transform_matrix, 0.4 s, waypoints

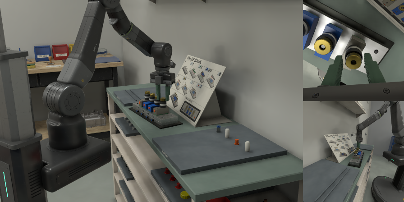R 552 -108 113, 0 1 -100, 12 -99 -1, 36. Base. Camera -715 -1007 548, 76 58 -28, 60 -80 -3
matrix: 0.993 0.116 0.004 0.552 0.116 -0.993 0.006 -0.108 0.005 -0.005 -1.000 0.113; gripper: 0.036
base: 0.000 0.000 0.000

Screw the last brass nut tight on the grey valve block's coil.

matrix: 0.673 0.740 -0.002 0.552 0.740 -0.673 0.007 -0.108 0.004 -0.007 -1.000 0.113
